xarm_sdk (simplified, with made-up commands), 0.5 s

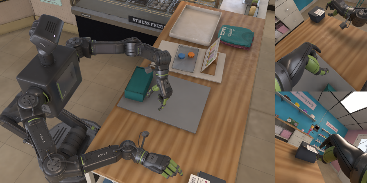R 738 -266 107, 81 -8 -59, 57 -16 81, 14, tips 15 26 125, 15 67 126, 6 44 74, -10 40 66, -21 39 60. L 553 36 141, -39 -18 -91, -83 49 26, 47, tips 15 -4 124, 15 -89 126, 7 -44 74, -10 -40 66, -21 -39 60. Base. Camera 723 -751 1114, -21 63 -75, 95 32 1
right.set_servo_cartesian([738.1, -266.0, 107.1, 126.0, -4.8, 80.7])
right.set_gripper_position(125)
right.move_thumb(14.9, 26.2, 124.6)
right.move_index(15.0, 67.1, 125.7)
right.move_middle(6.4, 43.6, 74.3)
right.move_ring(-9.6, 40.3, 66.1)
right.move_little(-21.5, 39.4, 59.6)
left.set_servo_cartesian([553.2, 35.8, 141.2, 164.1, -19.6, -115.1])
left.set_gripper_position(420)
left.move_thumb(15.4, -4.1, 124.4)
left.move_index(14.9, -89.4, 125.5)
left.move_middle(6.6, -43.6, 74.0)
left.move_ring(-9.8, -39.9, 65.8)
left.move_little(-21.4, -38.9, 59.6)
base.move(0.0, 0.0, 0.0)

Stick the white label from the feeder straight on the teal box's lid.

right.set_servo_cartesian([750.1, -266.7, 97.9, 126.1, -4.9, 81.0])
right.set_gripper_position(122)
right.move_thumb(14.8, 26.4, 124.6)
right.move_index(14.8, 66.9, 125.7)
right.move_middle(6.4, 43.7, 73.8)
right.move_ring(-9.6, 40.3, 66.2)
right.move_little(-21.3, 39.5, 59.7)
left.set_servo_cartesian([553.5, 35.3, 141.0, 164.0, -19.6, -115.0])
left.set_gripper_position(422)
left.move_thumb(15.5, -4.0, 124.4)
left.move_index(14.8, -90.1, 125.6)
left.move_middle(6.6, -43.7, 73.7)
left.move_ring(-9.9, -39.8, 65.8)
left.move_little(-21.3, -39.0, 59.7)
base.move(0.1, -0.4, 0.0)
